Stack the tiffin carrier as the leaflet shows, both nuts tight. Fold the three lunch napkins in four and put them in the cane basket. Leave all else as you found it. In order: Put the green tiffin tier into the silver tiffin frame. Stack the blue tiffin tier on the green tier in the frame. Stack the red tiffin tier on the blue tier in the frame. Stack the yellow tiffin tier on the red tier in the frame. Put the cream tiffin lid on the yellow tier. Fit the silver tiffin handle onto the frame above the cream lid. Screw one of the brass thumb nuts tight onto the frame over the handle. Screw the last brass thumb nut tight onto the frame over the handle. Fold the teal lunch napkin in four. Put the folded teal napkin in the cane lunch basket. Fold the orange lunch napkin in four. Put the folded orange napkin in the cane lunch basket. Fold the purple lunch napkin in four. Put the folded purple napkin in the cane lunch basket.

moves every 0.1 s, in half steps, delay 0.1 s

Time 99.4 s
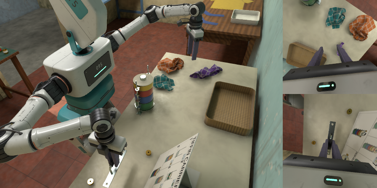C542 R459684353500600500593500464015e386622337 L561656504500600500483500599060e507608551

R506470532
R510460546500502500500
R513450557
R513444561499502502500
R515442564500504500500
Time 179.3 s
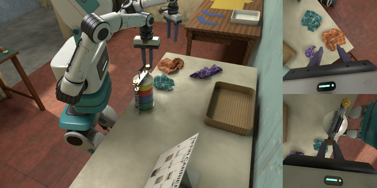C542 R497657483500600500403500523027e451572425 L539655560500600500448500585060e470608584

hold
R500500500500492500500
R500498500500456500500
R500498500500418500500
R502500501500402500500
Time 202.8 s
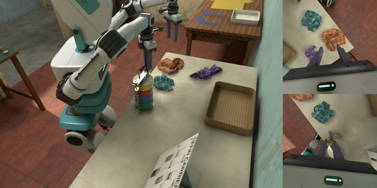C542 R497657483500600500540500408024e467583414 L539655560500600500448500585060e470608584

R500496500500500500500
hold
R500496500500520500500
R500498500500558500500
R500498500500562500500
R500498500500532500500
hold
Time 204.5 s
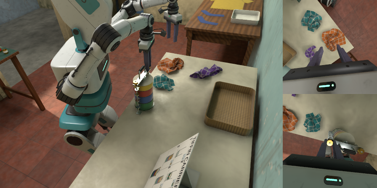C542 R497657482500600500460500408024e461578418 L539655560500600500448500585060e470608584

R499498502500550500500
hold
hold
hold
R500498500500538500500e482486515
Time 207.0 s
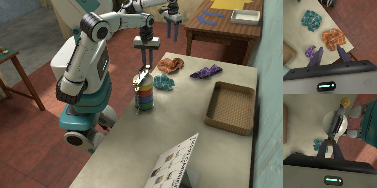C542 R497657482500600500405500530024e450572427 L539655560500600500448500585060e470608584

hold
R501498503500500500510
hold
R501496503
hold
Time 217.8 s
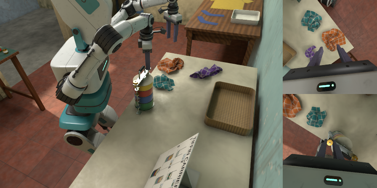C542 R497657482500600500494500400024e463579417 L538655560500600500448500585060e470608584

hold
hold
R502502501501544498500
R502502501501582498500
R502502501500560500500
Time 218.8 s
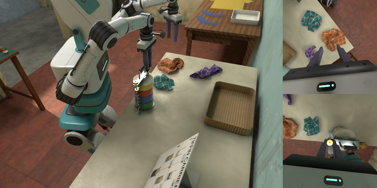C542 R497657483499600500441500419024e458576420 L539655560500600500448500585060e470608584

R502502501500560500500
hold
R502502501498504499500
hold
hold
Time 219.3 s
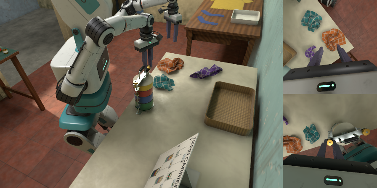C542 R497657483499600500421499438024e456575422 L538655560500600500448500585060e470608584

R502502501501544498500e495496503
R502502501501582498500e498498499
R502502501500558500500
R502502501500520500500
hold
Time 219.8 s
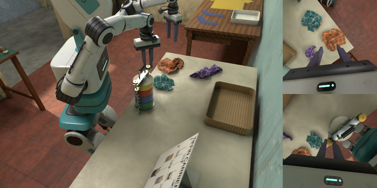C542 R497657483500600500403500474024e455574422 L538655560500600500448500585060e470608584

hold
R500502500500544500500
R500502500500582500500
R500502500498560499500
hold
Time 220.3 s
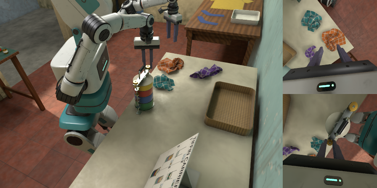C542 R497657483500600500401500514024e452573425 L538655560500600500448500585060e470608584

hold
hold
R500502500500500500510
hold
hold
hold
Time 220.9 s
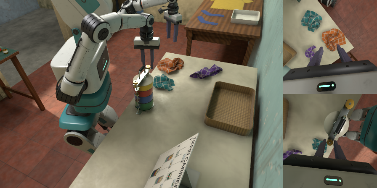C542 R497658483500600500401500516034e452572426 L539655560500600500448500585060e470608584

R500500500500474500500
R500500500500434500500
R500500500500406500500
R500500500500398500500
R500500500500398500500
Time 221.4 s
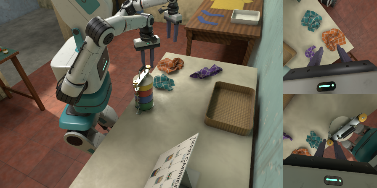C542 R497658483500600499416500446034e458576420 L539655560500600500448500585060e470608584

R500500500500398500500
R500500500500398500500
R500500500500398500500
R500500500500398500500
R500500500500400500500e523524487
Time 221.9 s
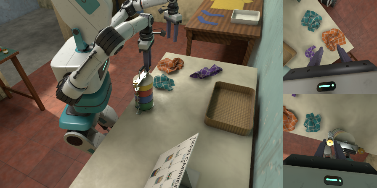C542 R497657483500600500489500401034e466583414 L539655560500600500448500585060e470608584

R500500500499400502500
R500500500499398502500
R500502500500398500500
R500502500500398500500e518522491
R500500500500398500500
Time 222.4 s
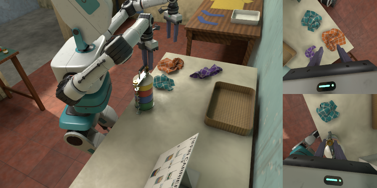C542 R497658483500600499576499435034e473590412 L539655560500600500448500585060e470608584

R500500500500398500500
R500500500499398502500
R500500500499398502500
R500500500500398500500e515522499
R500502500500398500500
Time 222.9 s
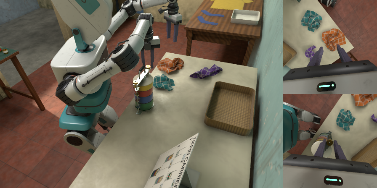C542 R497657483500600500596500528034e478597410 L539655560500600500448500585060e470608584

R500502500500398500500
R500500500499398502500
R500500500499398502500e508518501
R500500500500398500500
R500500500500398500500
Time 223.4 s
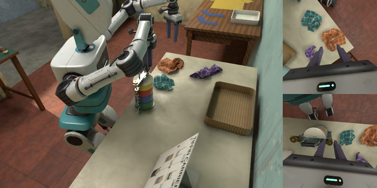C542 R497657483500600500530500595034e481603410 L539655560500600500448500585060e470608584

R500500500500398500500
R500500500500398500500
R500500500500398500500e499496502
R499500502500422500500
R500500500500464500500
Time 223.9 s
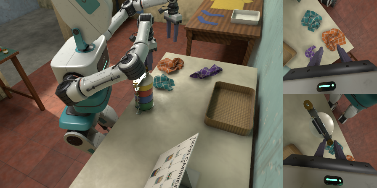C542 R497657483500600500444500583034e482606411 L539655560500600500448500585060e470608584

hold
hold
R500500500500500500466
hold
R500500500
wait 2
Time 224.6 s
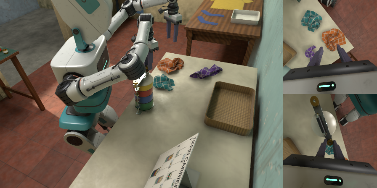C542 R497658483500600500440500580024e482607411 L539655560500600500448500585060e470608584

hold
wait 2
R500500500500544500500
R500500500500588500500e490476499
R500500500498602499500
R500500500498594499500
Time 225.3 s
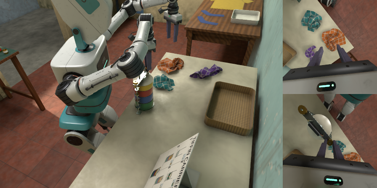C542 R497658482500600500497500600024e481603410 L539655560500600500448500585060e470608584

R500500500500558500500
R500500500500520500500
hold
hold
R499500502500544500500
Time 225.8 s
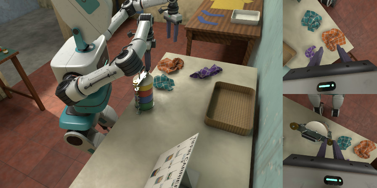C542 R497658482500600500514500599024e480601410 L539655560500600500448500585060e470608584

R499500502500588500500
R499500502500602500500e483472501
R499500502500596500500
R499500502500560500500
hold
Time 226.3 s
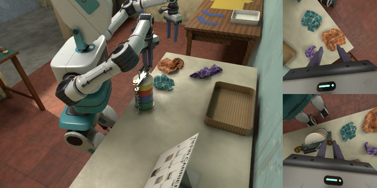C542 R497658482500600500580500561024e477596410 L539655560500600500448500585060e470608584

hold
hold
R499500502500544500500
R499500502500586500500
R499500502500600500500
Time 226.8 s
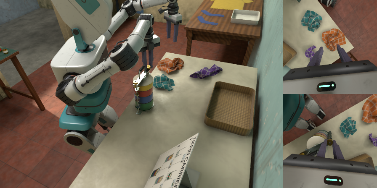C542 R497658482500600500595500531024e476594411 L539655560500600500448500585060e470608584

R499500502498596499500e480472508
R501500503498560499500
R501500503500522500500
hold
hold
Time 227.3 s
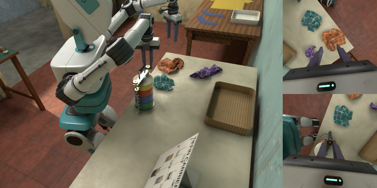C542 R497658482499600499599500485024e473590412 L539655560500600500448500585060e470608584

R501500503501542498500
R501500503501586498500
R501500503501602498500
R501500503501596498500e475472511
R501500503501560498500
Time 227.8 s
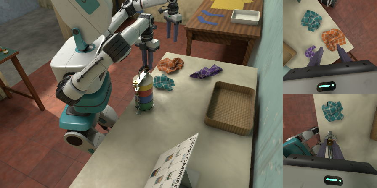C542 R497658482499600499567500426024e469585413 L539655560500600500448500585060e470608584

hold
hold
hold
R502500501500546500500
R502500501500584500500
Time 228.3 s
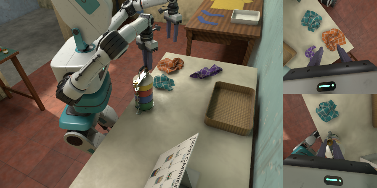C542 R497658482499600500548500412024e467584414 L539655560500600500448500585060e470608584

R502500501501562498500
hold
hold
hold
R500500500500520500500
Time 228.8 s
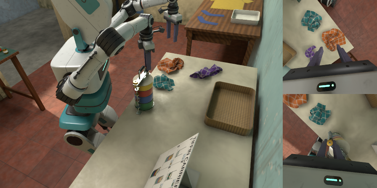C542 R497658482500600500524500403025e465582415 L539655560500600500448500585060e470608584

R500500500500536500500
R500500500500526500500
hold
hold
R500500500500502500510
R500500500500502500509
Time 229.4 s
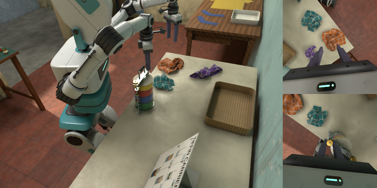C542 R497658483500600500508500400026e464581416 L539655560500600500448500585060e470608584

hold
hold
hold
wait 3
R500498500500484500500
R500496500500466500500e504504499
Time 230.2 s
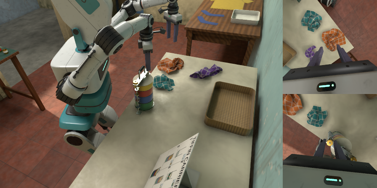C542 R497658482500600500509500400035e465581415 L539655560500600500448500585060e470608584

R502494501500462500500
R500494500500462500500
R500492500500462500500
R500490500500462500500
R500486500500462500500
